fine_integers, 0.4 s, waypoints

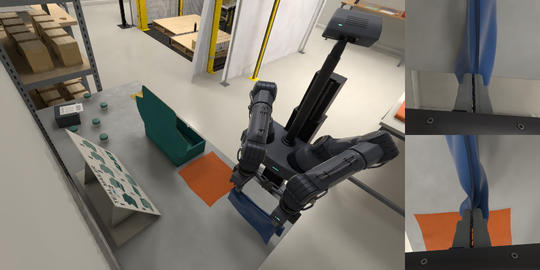R 546 60 136, 0 0 -100, 100 0 0, 2. L 546 241 137, 0 0 -100, -100 1 0, 2. Base. Camera 1037 265 885, -53 -49 -69, -74 67 10
54603,5964,13649,22204,22182,-25,175,54591,24105,13707,22135,-22274,28,169,0,0,0

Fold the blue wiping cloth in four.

53906,5905,11363,21845,21822,789,0,53856,24116,11404,22559,-22559,842,0,3,7,0
